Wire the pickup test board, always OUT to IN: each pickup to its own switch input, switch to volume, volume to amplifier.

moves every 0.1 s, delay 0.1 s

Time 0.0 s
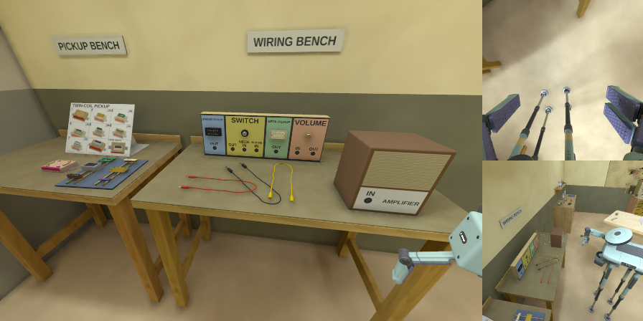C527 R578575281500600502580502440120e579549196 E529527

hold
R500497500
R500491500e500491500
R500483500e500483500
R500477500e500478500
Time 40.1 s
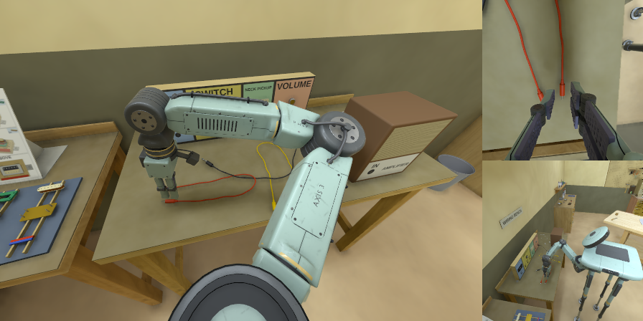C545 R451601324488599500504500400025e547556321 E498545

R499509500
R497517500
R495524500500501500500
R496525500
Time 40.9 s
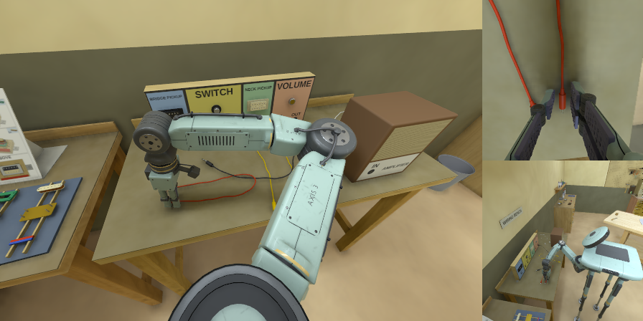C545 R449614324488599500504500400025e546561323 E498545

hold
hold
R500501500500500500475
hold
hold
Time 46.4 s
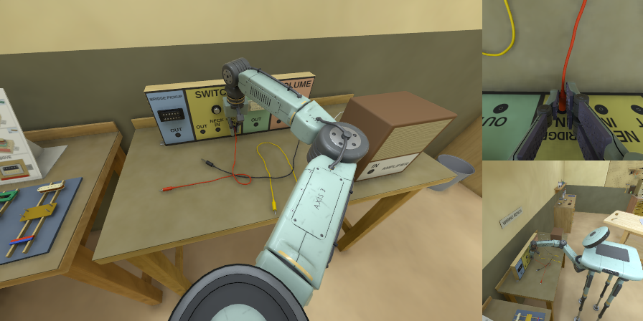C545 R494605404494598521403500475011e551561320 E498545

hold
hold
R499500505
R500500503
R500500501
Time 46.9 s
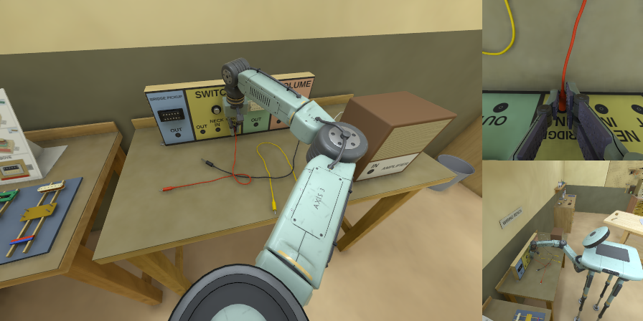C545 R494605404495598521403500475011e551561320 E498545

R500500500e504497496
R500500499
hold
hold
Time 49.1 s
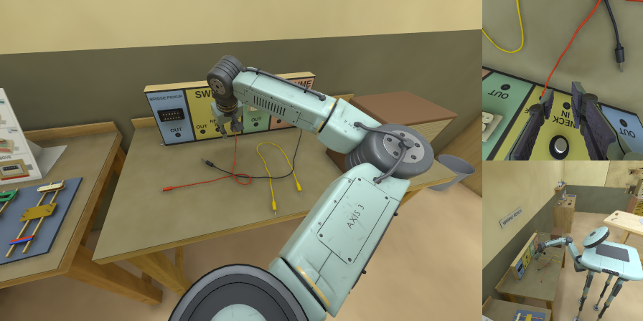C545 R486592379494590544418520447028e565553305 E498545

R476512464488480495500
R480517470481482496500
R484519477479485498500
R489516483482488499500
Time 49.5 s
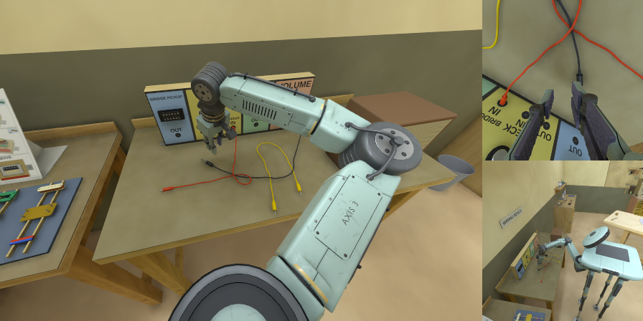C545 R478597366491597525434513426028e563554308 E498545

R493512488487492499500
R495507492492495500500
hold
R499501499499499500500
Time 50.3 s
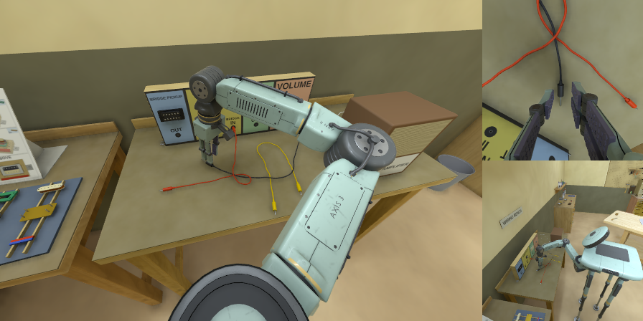C545 R475602361490599507443500418028e558558313 E498545

R498519504500501500500e499505502
R498526505e498510504
R498525503e500512503
R499520501e502511501
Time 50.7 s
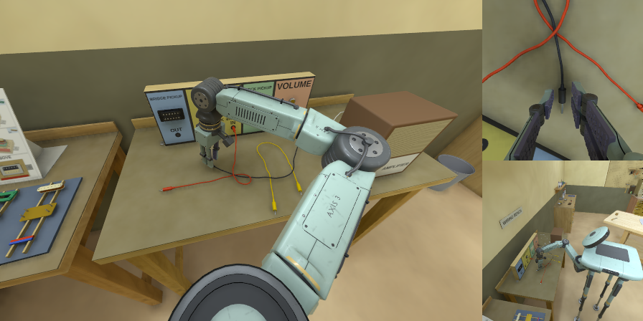C545 R474610363490599507442500418028e558561314 E498545

R500514500e502507500
R500508500
hold
hold
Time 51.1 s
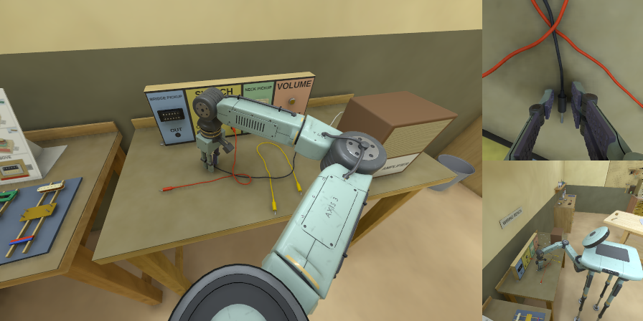C545 R474615363490599507442500418028e558564315 E498545

R500501500500501500472
hold
R500501501500500500500
R501501501
hold
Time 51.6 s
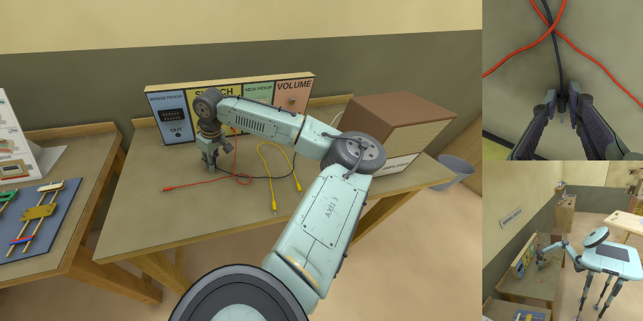C545 R474615363490599507442500419014e558564315 E498545

hold
hold
hold
hold
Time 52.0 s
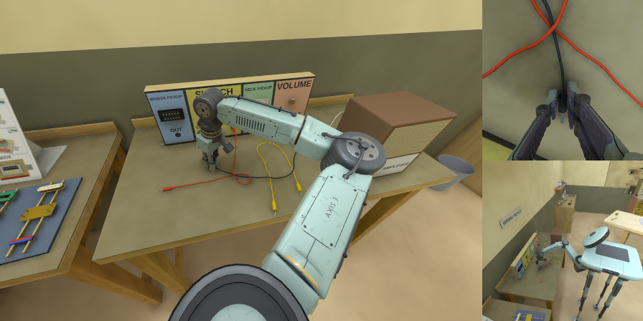C545 R474615363490599507442500419013e559564315 E498545

hold
R500494500
R500487499
R503479491501497500500
R507476481503494500500
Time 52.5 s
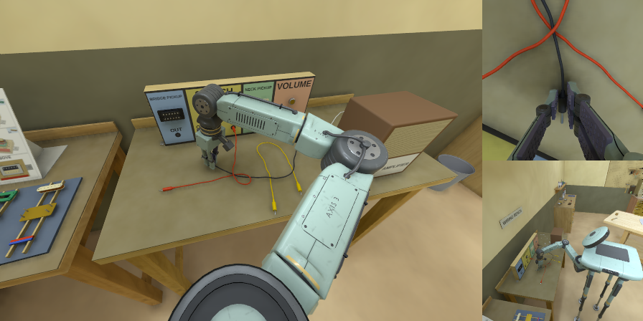C545 R474612363490599507442500419013e558563315 E498545

R512483468504489500500e522494478
R516493459505486500500e528499471
R519498454504485500500e531505467
R520499454503486500500e528509467
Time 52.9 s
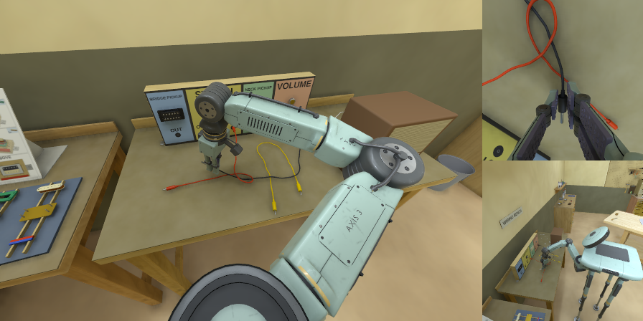C545 R481606346488598513459507409013e570561303 E498545

R521498456501487499500e525507467
R523496459499489497500
R527492462499490496500
R529487469499493496500
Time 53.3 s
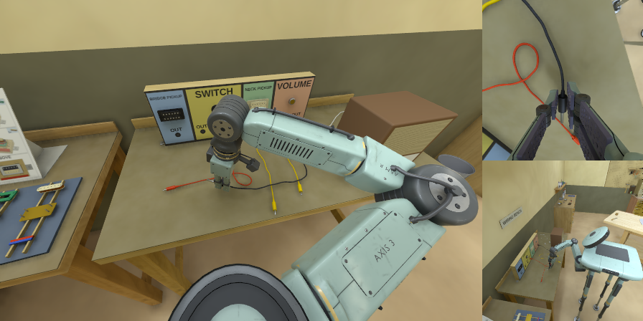C545 R490604330488598513473509404013e578563292 E498545

R530475488503501496500
R530463508508509496500e507480474
R529458519511513496500e503475478
R529456523512514496500e502477481
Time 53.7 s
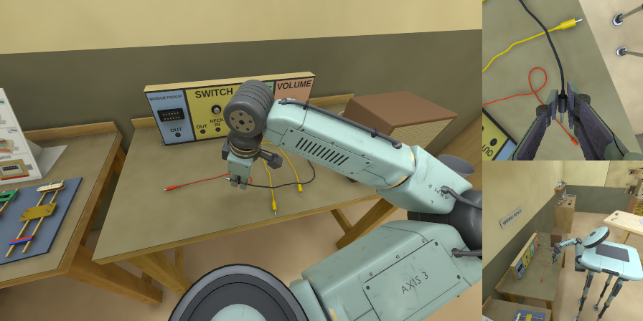C545 R502592327495598521469518407013e583561279 E498545

R530457524512515497500e501480482
R531459522512515498500e501483481
R538462518512515498500e503488476
R544469513509516499500e504486466
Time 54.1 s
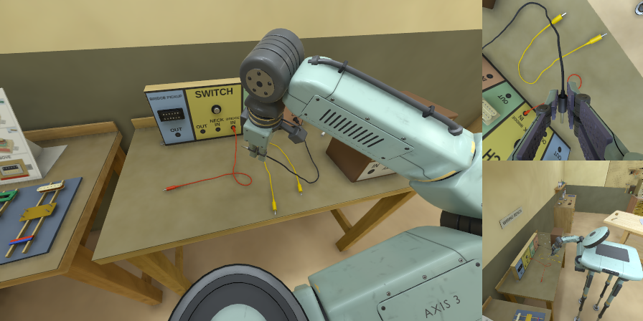C545 R518572338506592539450537422013e584551268 E498545

R551478507506517499500e504485457
R553487501504516499500e504494461
R555493497503515499500e505505467
R557496495501515499500e504507470
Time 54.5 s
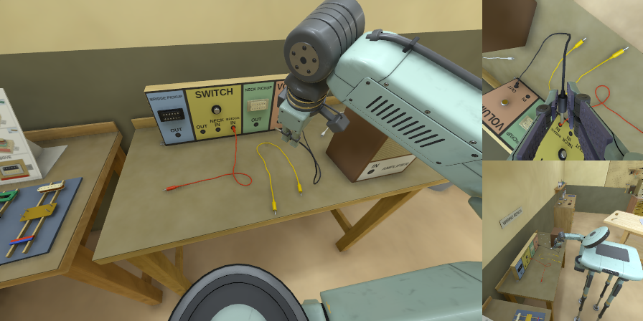C545 R537565339515589543435542437013e585547256 E498545

R556499493500514500500e502505470
R554502490500514500500e498496463
R554506486500514501500e497498461
R551511483500512502500e499509467
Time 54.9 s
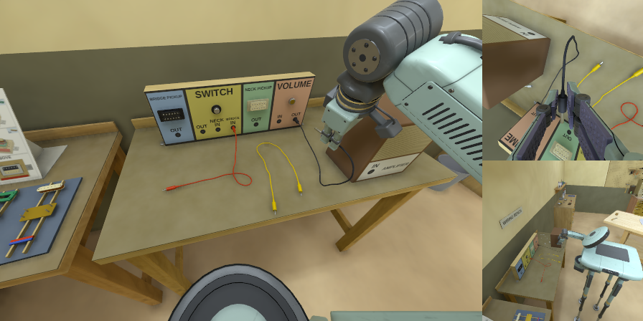C545 R562566336523589539423541452013e586549241 E498545

R549517480500510503500e501520470
R547521477499509504500e501523471
R543524474498508505500e500525472
R541526474498507506500e499526475
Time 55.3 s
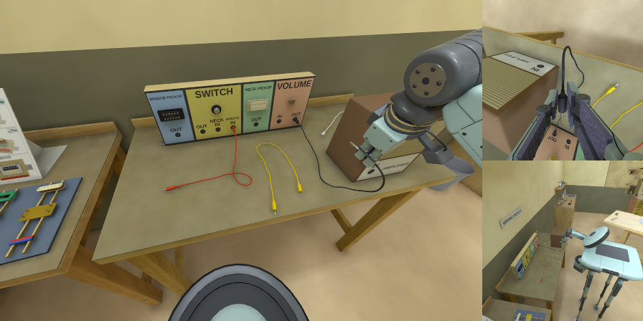C545 R582573327524591535414536464013e586556227 E498545

R542528476497507507500e498523477
R542529479496506508500
R542533486495505511500
R541536494494503513500
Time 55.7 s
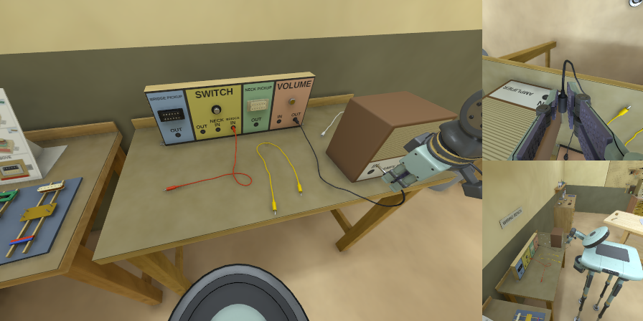C545 R600585317515594529408524471013e586566218 E498545

R537536504493502514500e508513523
R530533512492501513500e508507529
R517527518493500508500e507501531
R504519521495500503500
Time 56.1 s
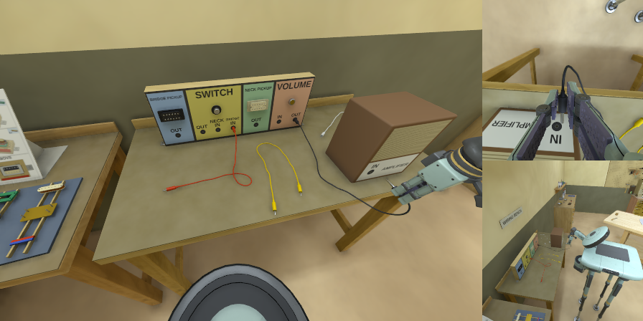C545 R615601319496598519404501472013e589573227 E498545

R497510519497500499500
R496506515498500499500
R497504508
hold
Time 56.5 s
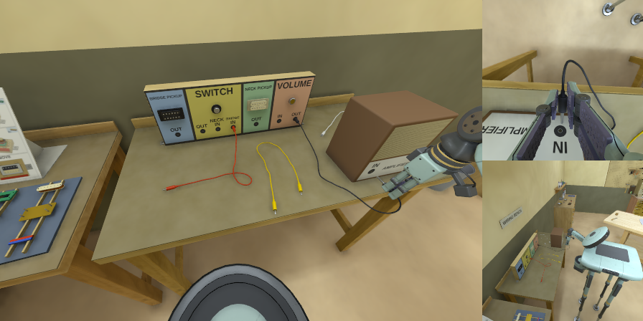C545 R614605326495599514404500471013e590573236 E498545

hold
hold
R499500505500501500500
R499500509
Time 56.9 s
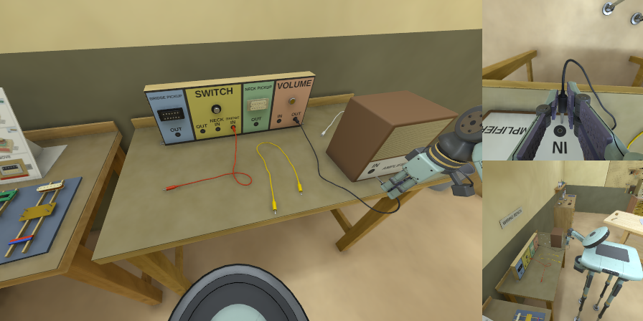C545 R614605326496599514404500472013e590573236 E498545

R498500511499501500500
R498499511
R498499510500501499500
R498500507
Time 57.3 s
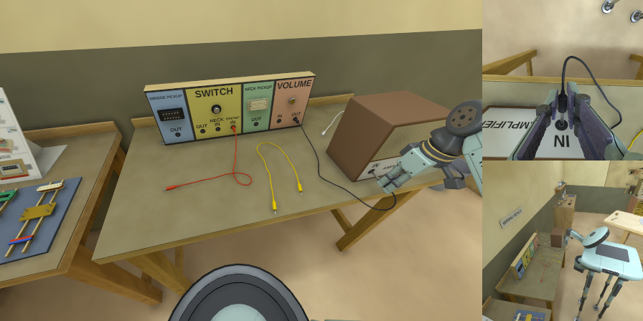C545 R613604331496599514404500473013e591572240 E498545

R499500504
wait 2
R500500500
hold
R500499501503500501500
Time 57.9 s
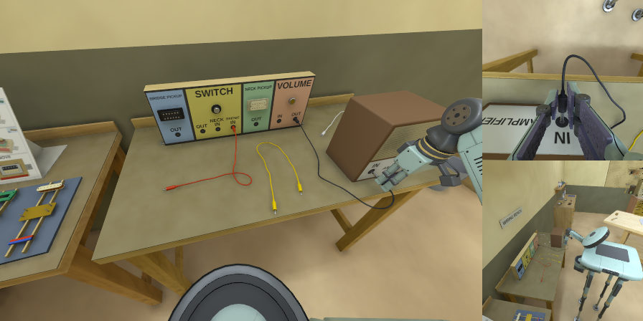C545 R613604332497599514404500474013e591572242 E498545

R500498502505500502500
R499498505505500501500
R498499508504501501500
R497500509e500498502
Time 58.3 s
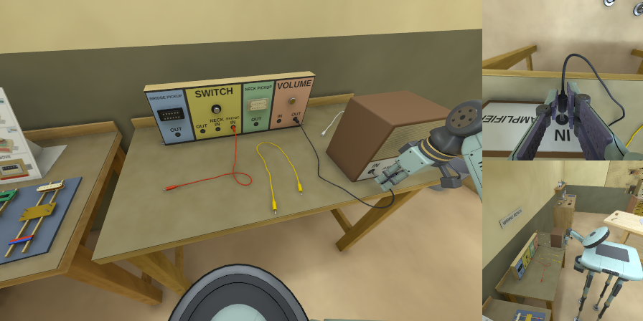C545 R613604333495598518404500473013e591574241 E498545

R497500510502500501500
R497500512503500500500
R497500513503500500500
R497500513503500500500
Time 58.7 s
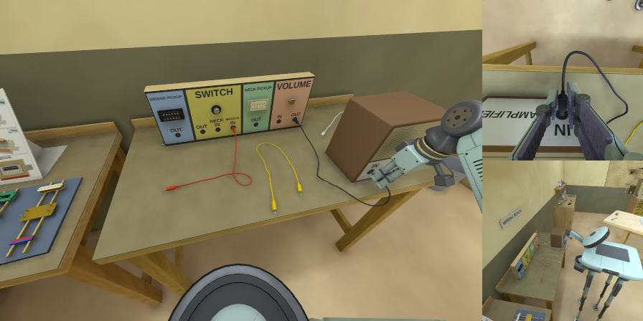C545 R612605336494598520403500474013e591574242 E498545

R496500514
R497500513
R497500511
hold
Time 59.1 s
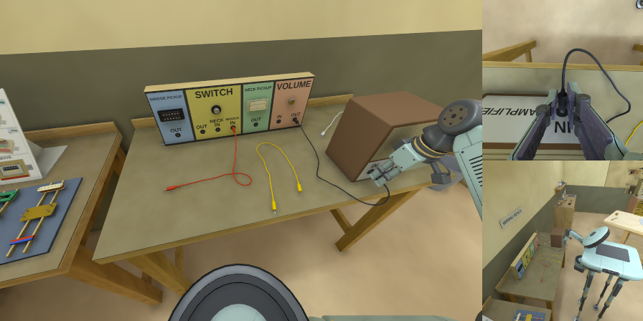C545 R611605338494598521403500474014e591574243 E498545

hold
R498500508
R499500505
R499500503
R500500501503500501500
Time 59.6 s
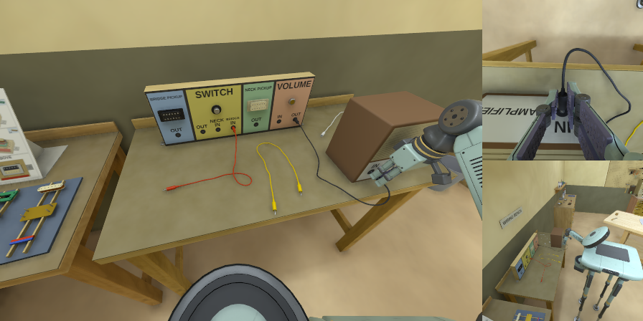C545 R612605337494598521403500474013e591574243 E498545

hold
hold
R500500501501500500514
hold
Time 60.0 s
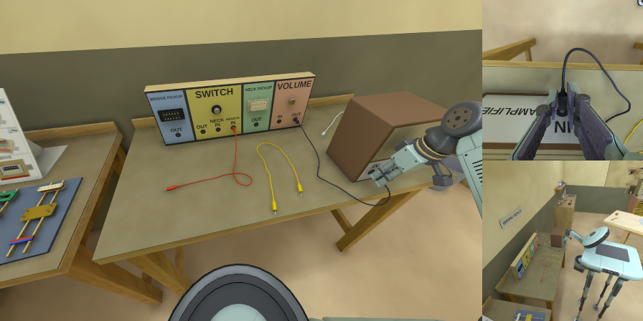C545 R612605337494597523403500474013e591575242 E498545

R500500501
hold
hold
hold
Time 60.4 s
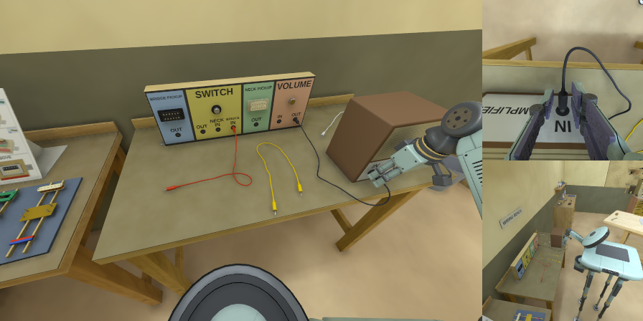C545 R612605338494597523403500474027e591575242 E498545

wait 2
R500501499499500500500
R500503498
R500504498499500499500
R501503497499500499500
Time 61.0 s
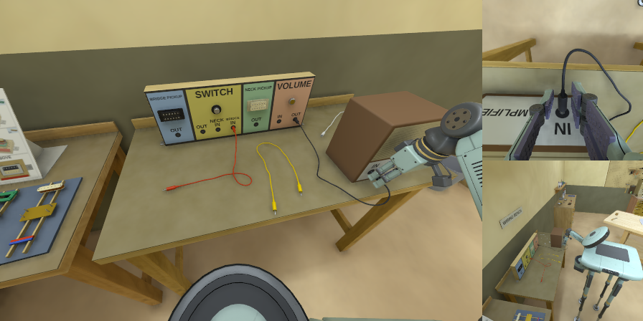C545 R612606337494597523403500474027e591575242 E498545

R501502498499500500500
hold
hold
hold
R500499500500500500472
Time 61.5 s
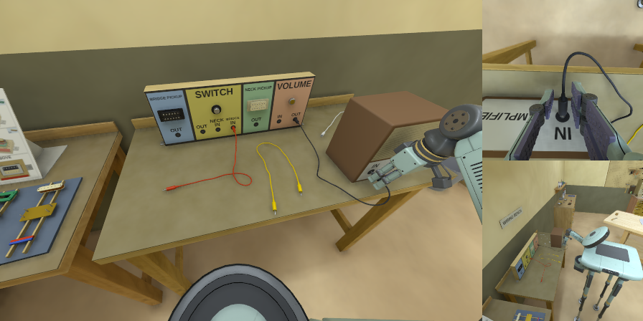C545 R612606336494597521403500474027e591576241 E498545

hold
hold
hold
hold
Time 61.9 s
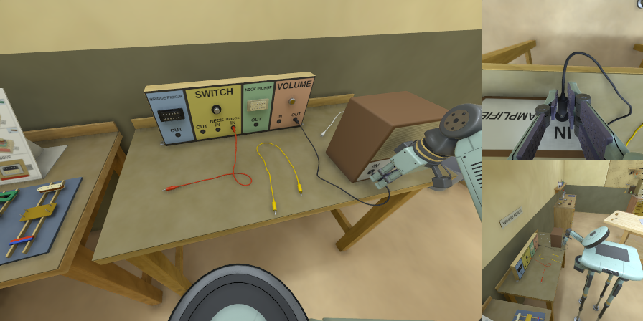C545 R612606336494597521403500474014e591576241 E498545

hold
hold
hold
hold
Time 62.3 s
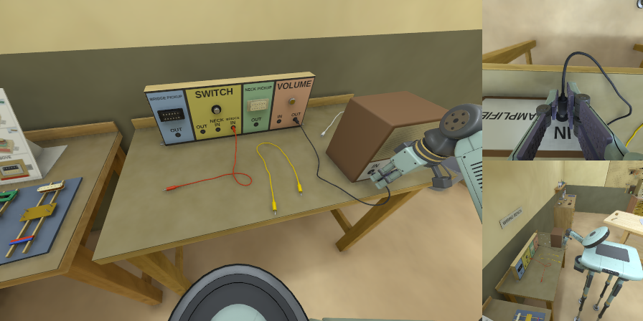C545 R612606336494597521404500474013e591576241 E498545

hold
R500501500503500500500
R500501500505500501500
hold
hold
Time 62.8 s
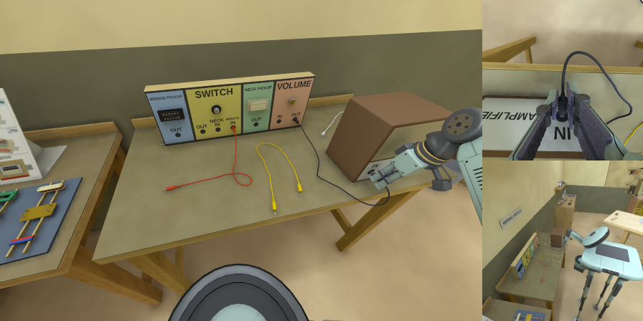C545 R612607336493596525404500474013e591577240 E498545

R500499501499500500500
R500499501498500499500
hold
hold
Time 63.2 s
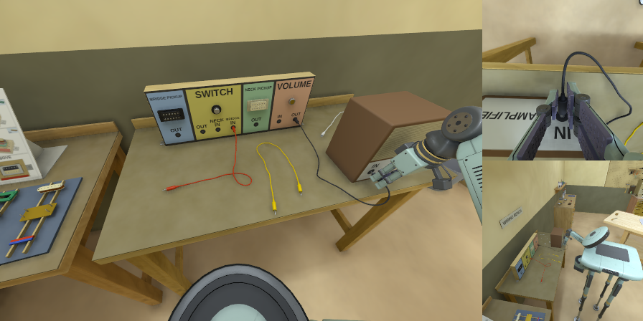C545 R612606336494597524404500473013e591577240 E498545

R499500503
R498500506
R497500509
R496500512
R495500515501500500500
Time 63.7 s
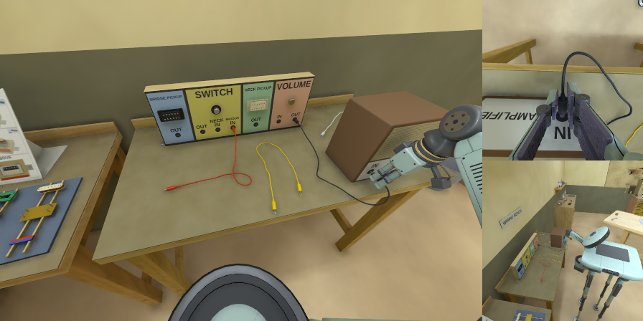C545 R612606337494597522404500474013e591577242 E498545

R495500516e500496508
R496500514
R497500509
hold
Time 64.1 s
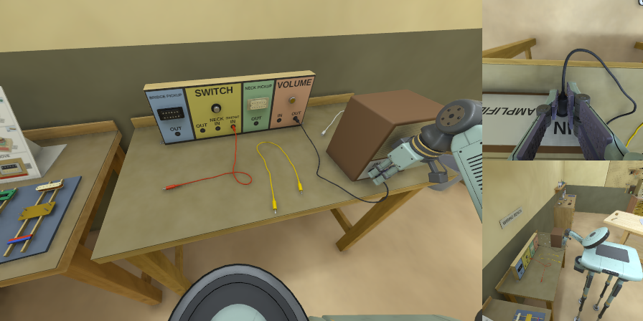C545 R611605339494597522403500474013e591574244 E498545

hold
R498500504
R499500503
R499500501
R500499500
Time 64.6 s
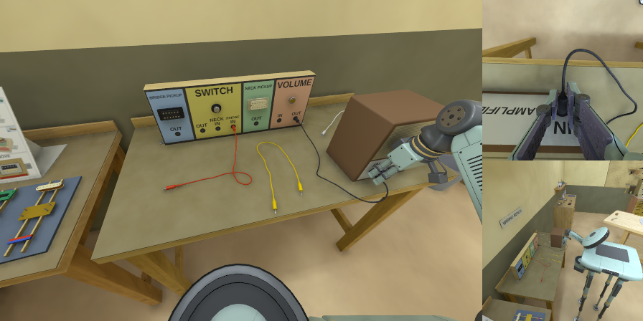C545 R611605339494597523403500474013e591574243 E498545

hold
R500499500
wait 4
R500498499
hold
hold
R500498499500500500515
hold
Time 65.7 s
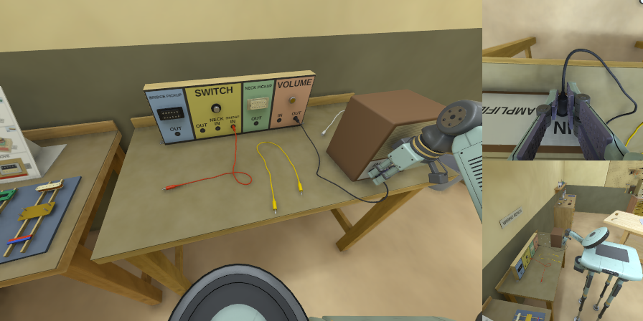C545 R611605339494597523404500474013e591574243 E498545

hold
hold
hold
hold
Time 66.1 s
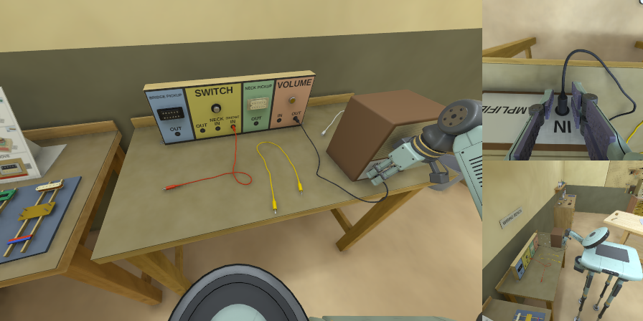C545 R611605339494597523404500474028e591574243 E498545

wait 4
R500501500
hold
hold
hold
R501495498500500500497
R501488494500499500500
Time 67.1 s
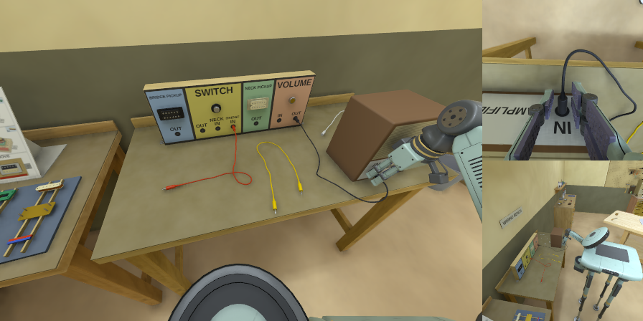C545 R611605339494597523404500474028e591574243 E498545

R503479484501495499500
R503475477501490496500
R494478479502484490500e497490477
R482486488503479484500e496493474
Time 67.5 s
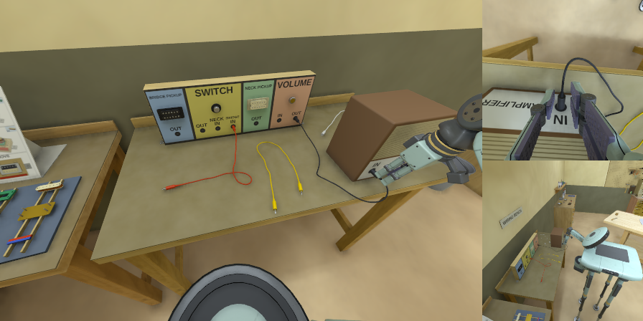C545 R612596332496597524407505464025e590571236 E498545

R475492495503477480500
R474494498502477479500
R472495499500477479500
R472495500499478480500
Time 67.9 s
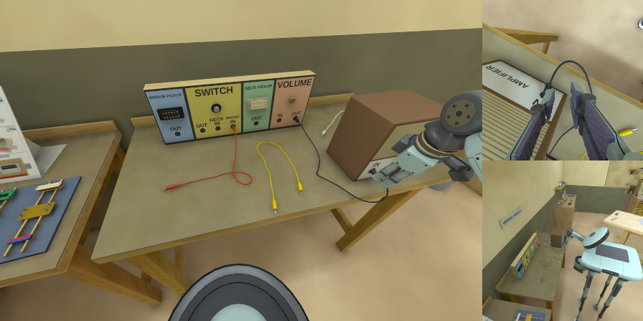C545 R603592330513595529426529439025e589570229 E498545

R471496500497477480500e497489491
R469496499496475481500
R468497499495474483500
R467498499493474486500
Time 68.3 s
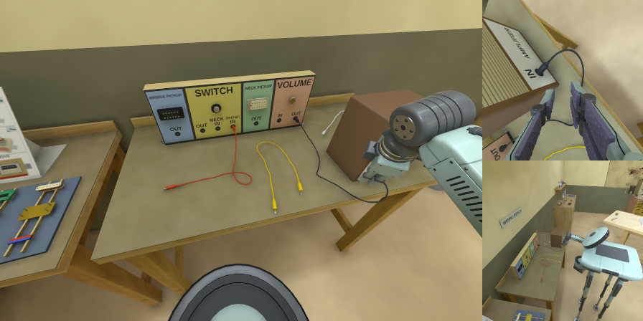C545 R590591329531589533463544418025e588566225 E498545

R465499499492473488500e499491502
R464499499492472490500e499491503
R464499499491472491500
R463500499491471492500
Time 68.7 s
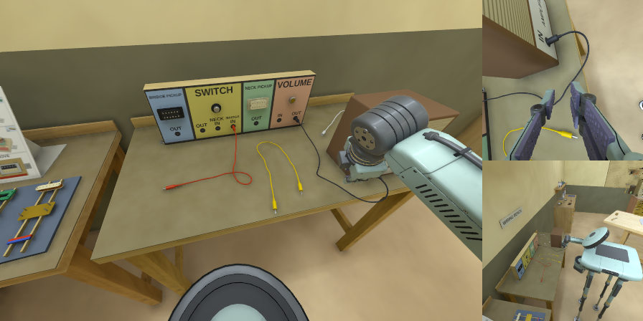C545 R573590329533586538512536407025e588562227 E498545

R464502499491471493500
R464502499490471493500e501493514
R466503499487472494500e501488519
R467505499485473496500e501489526
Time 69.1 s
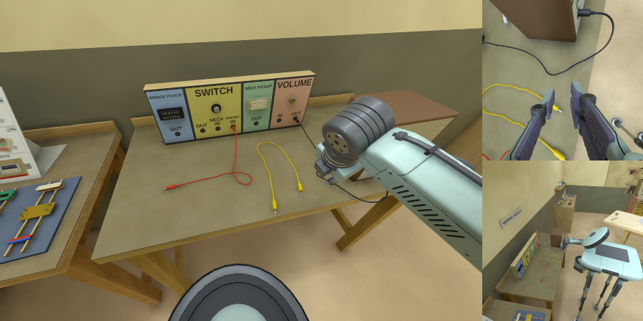C545 R560590328528588538549521415025e588561230 E498545

R468507499484474498500e502492529
R470508498482475500500e501492532
R471510498481475502500e500495535
R472511498480475504500e497488532
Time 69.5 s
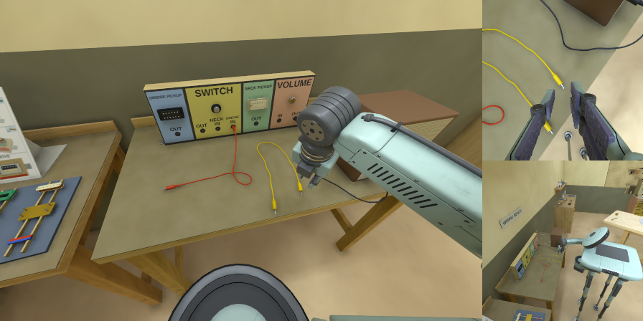C545 R545593327518596523581499442025e588556246 E498545

R473510498481476505500e494483529
R474509498482477506500e496492531
R476509498484479507500e498504532
R478508498486481508500e499509529
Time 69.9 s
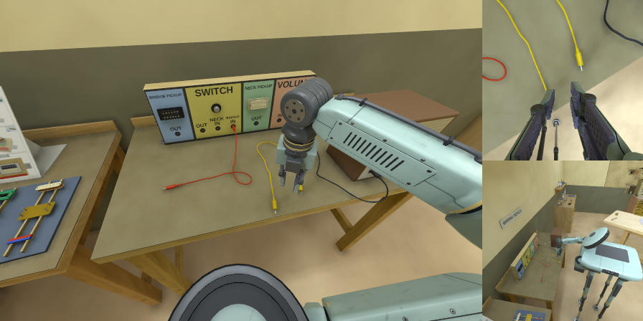C545 R533598326506600500597494475025e586552260 E498545

R484506498490486506500e498505520
R491503499495491504500e498498508
R496501500498496502500
hold
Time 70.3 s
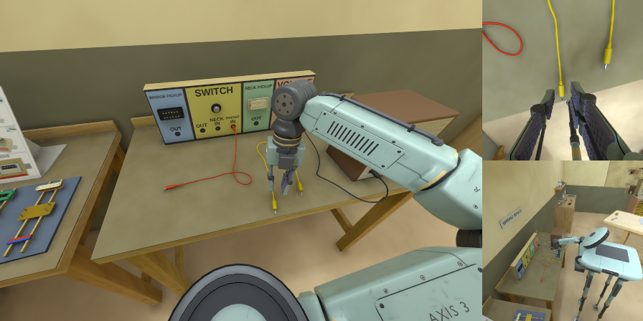C545 R527600326500599488600499493025e586553265 E498545

hold
hold
R500505499
R500511498500499500500
